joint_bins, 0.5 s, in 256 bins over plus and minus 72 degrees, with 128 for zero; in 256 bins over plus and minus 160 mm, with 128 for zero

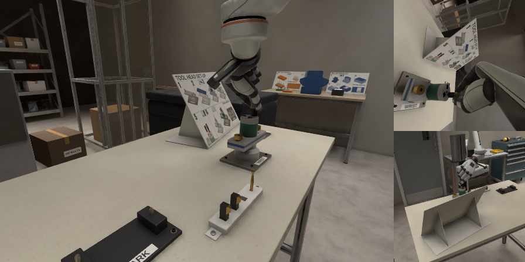R joints 38 27 97 -92 45 43, 495 -567 184, -42 -52 -74, 69 -72 11, 0, tips 22 53 176, 23 81 178, 9 64 89, -14 61 79, -31 59 72. Torso joints 538. Base. Camera 417 90 296, 36 -88 -30, -93 -38 0

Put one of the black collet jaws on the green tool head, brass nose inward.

128 130 129 125 128 132 0 128 128 128 128 128 128 128 128 128 128 128 128 128 128 128 128 128 128 128
